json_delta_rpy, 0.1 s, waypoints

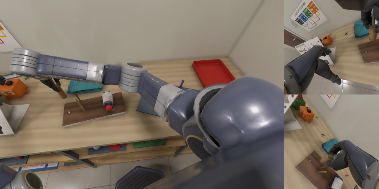R 619 63 235, -1 0 -100, 100 -9 -1, 19, tips 15 30 125, 24 65 125, 6 63 125, -11 43 56, -22 42 51. L 572 266 259, 0 0 -100, -100 0 0, 96, tips 15 12 123, 21 -106 124, 4 -106 125, -13 -107 122, -28 -104 102. Base. Camera 95 -41 674, 49 -35 -80, -57 -82 0

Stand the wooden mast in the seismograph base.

{"right": {"position": {"x": 6.1, "y": 32.0, "z": -63.9}, "rotation": {"roll": 0.2, "pitch": -0.2, "yaw": -0.3}, "grip": 0.05, "thumb": {"thumb_x": 1.0, "thumb_y": 14.0, "thumb_z": -4.0}, "index": {"index_x": -1.0, "index_y": -6.1, "index_z": -1.7}, "middle": {"middle_x": -0.3, "middle_y": -6.4, "middle_z": -1.9}, "ring": {"ring_x": -0.2, "ring_y": 0.3, "ring_z": -0.3}, "little": {"little_x": 0.4, "little_y": 0.0, "little_z": 0.1}}, "left": {"position": {"x": 0.2, "y": -1.0, "z": 0.3}}, "base": {"forward": 0.2, "left": -0.4, "turn_left": 0.0}}
